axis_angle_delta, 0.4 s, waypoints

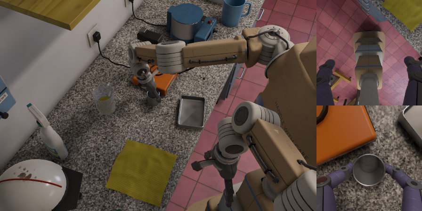R 314 -542 50, -25 -8 -97, -34 94 1, 50, tips 0 -34 146, 0 32 146. L 284 -15 302, 0 0 -100, 0 -100 0, 126, tips 0 75 146, 0 -74 147. Camera 551 275 1150, -18 -56 -81, -95 31 0

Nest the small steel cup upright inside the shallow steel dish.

right position: 0.0 0.0 0.4; gripper: 3.4; thumb: 0.0 1.2 -0.3; index: 0.0 -1.7 -0.4
left position: 0.0 0.0 0.0; rotation: -0.73 -0.68 0.05 0.1
